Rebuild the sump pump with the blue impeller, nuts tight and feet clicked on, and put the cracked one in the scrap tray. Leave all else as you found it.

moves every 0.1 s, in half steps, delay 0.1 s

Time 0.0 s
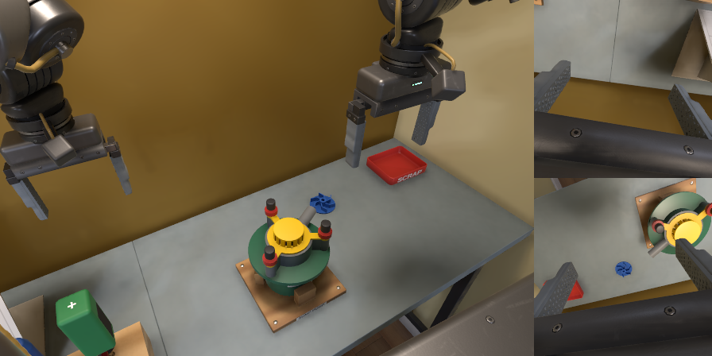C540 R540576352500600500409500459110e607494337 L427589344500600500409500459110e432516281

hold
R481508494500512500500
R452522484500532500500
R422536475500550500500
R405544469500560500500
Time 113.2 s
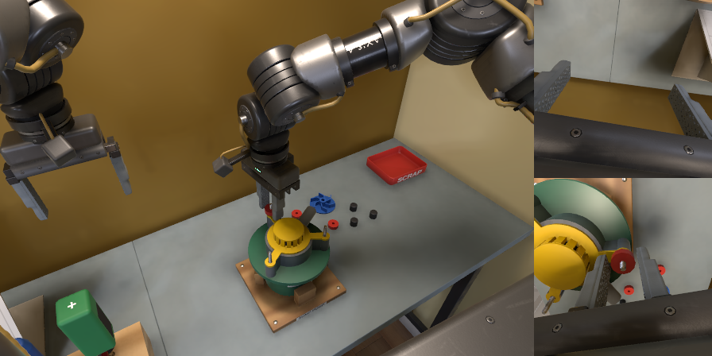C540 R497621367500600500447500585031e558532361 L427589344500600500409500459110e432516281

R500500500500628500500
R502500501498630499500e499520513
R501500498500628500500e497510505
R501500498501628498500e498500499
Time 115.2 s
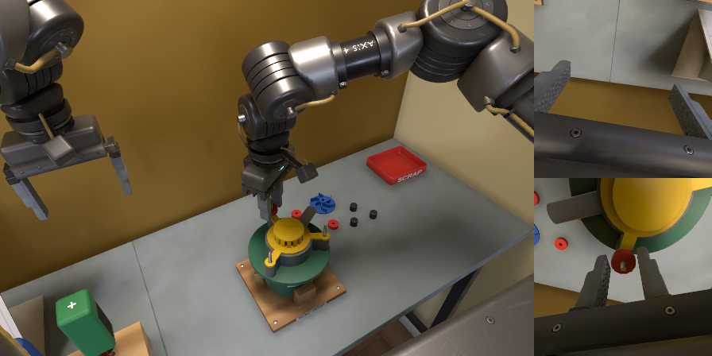C540 R497621367500600500441500419031e558539365 L427589344500600500409500459110e432516281

hold
hold
R501500498502452501469
R500500500502404501500
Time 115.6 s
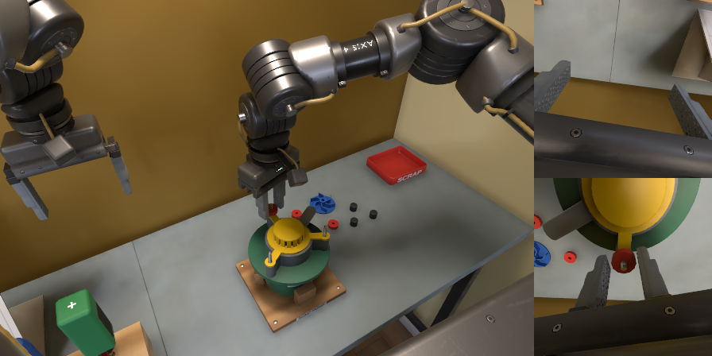C540 R497621367500600499429499429031e558539366 L427589344500600500409500459110e432516281

R500498500503376499500e498470478
R500498500501372498500
R500498500500372500500
R500498500500370500500e500468475
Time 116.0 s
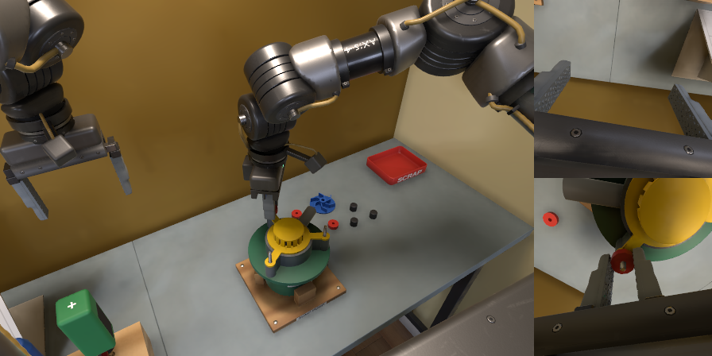C540 R497621367500600500494500400023e558535363 L427589344500600500409500459110e432516281

R500498500500372500500
R500498500500374500500
R500498500500372500500
R500498500500372500500
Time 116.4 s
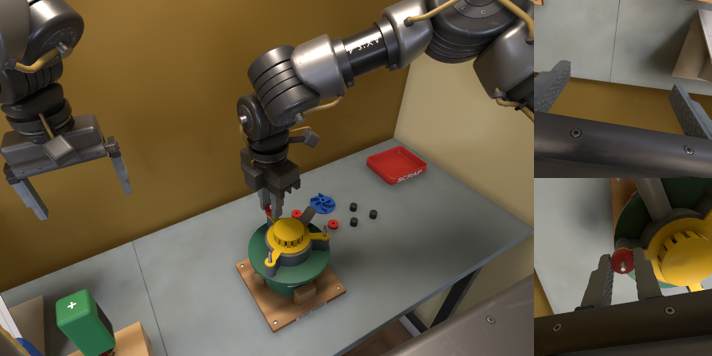C540 R497621367500600500573500432023e558530359 L427589344500600500409500459110e432516281

R500498500500372500500e499490490
R500498500500372500500e500496496
R500498500500372500500e501498498
R500498500502372501500e501498498
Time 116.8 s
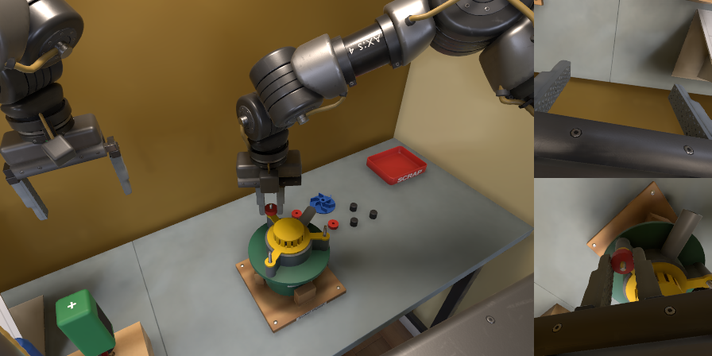C540 R497621367500600500600500501023e557527356 L427589344500600500409500459110e432516281

R500498500502372501500e501502503
R500498500500372500500e500500500
R500498500500372500500e501498498
R500498500500370500500e501498498
